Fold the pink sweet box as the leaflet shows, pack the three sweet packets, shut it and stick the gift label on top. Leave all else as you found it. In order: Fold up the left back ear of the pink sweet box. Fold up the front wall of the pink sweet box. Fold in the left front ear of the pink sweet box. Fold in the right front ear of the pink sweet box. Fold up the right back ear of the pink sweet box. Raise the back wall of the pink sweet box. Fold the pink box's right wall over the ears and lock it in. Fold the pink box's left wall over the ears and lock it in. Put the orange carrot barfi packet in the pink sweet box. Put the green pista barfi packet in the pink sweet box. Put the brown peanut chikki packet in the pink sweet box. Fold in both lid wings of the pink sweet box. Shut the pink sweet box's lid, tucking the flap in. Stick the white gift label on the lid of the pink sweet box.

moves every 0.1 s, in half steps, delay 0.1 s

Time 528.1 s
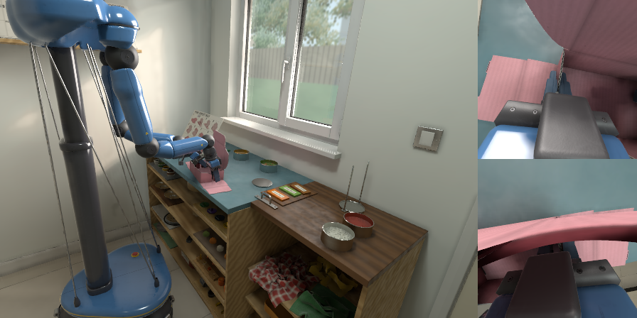C520 R474646576522597512545501411023e403583515 L453644623563571532545500411007e339585597

R499458494
R496434499
R500426492500500500497
R510428478504500499500
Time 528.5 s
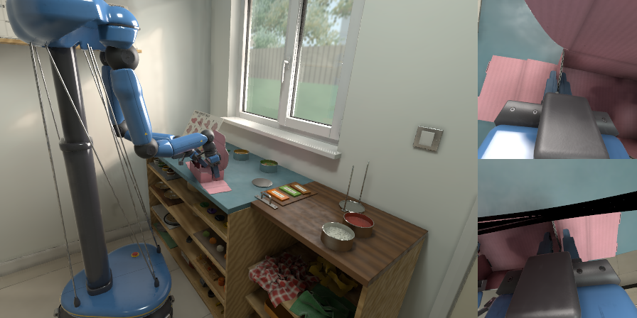C520 R473637574522597511545500411024e402584514 L453644623563571531545500411007e339585597

R526448458507500496500
R546478436509500496495
R560496423513500495500
R563502420515502493495
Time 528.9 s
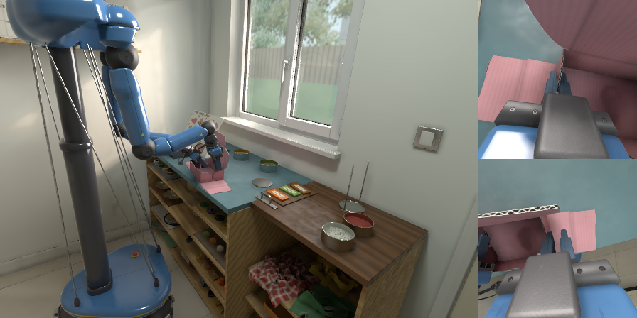C520 R479626565524596516545504411016e401584510 L453644623563571531545499411007e339585597

R559504421513502493500
R558508423513500493497
R548526437511500494500
R531554461505502495497
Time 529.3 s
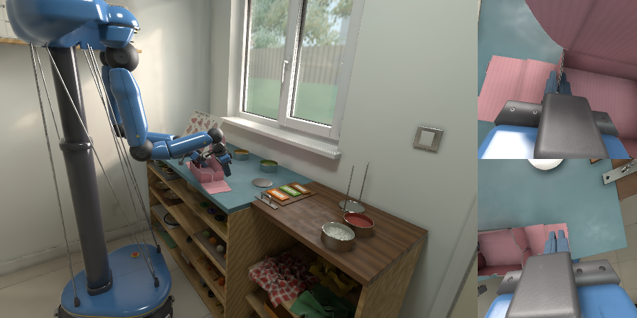C520 R493627546529591528545513412005e401584506 L453644623563571531545499411007e339585597

R514564481502502498500
R505556495
R502536502
R500516502
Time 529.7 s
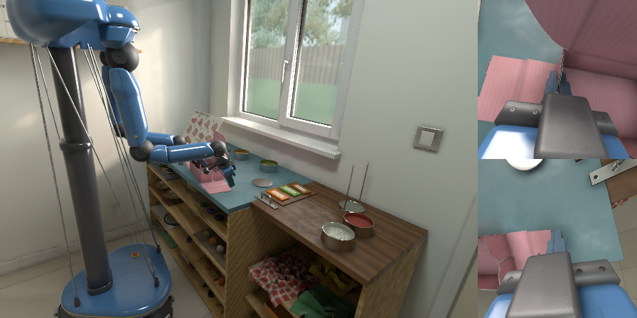C520 R496640542530591530545514412000e401584506 L453644623563571531545499411007e339585597

hold
hold
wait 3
R500500500
hold
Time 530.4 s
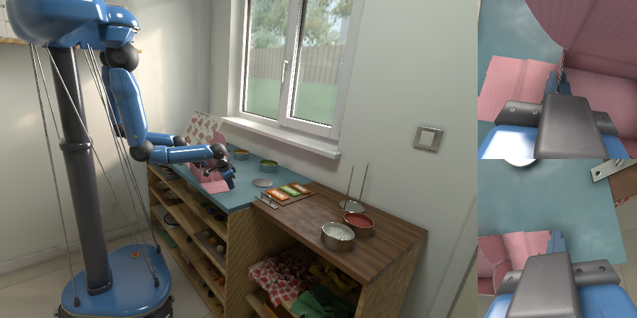C520 R496640542530591530545514412000e401584506 L453644623563571531545499411007e339585597

hold
hold
R498506498 L500510502497498496500
R493514497500502500500 L501510504493498495500
